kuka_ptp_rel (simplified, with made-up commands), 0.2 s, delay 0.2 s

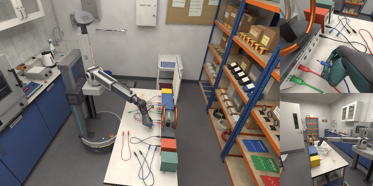R joints 40 88 242 -4 -57 68, 702 -529 36, 48 24 -84, -6 -95 -30, 0, tips 18 37 103, 19 58 104, 7 32 70, -8 29 64, -17 31 56. Torso joints 611. Base. Camera 646 -1565 1152, -5 81 -59, 100 6 1

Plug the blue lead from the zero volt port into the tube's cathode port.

SET_thumb({thumb_x 0.0, thumb_y -4.5, thumb_z 2.5})
SET_index({index_x -0.5, index_y 3.8, index_z 2.9})
SET_middle({middle_x 0.0, middle_y 0.3, middle_z -0.5})
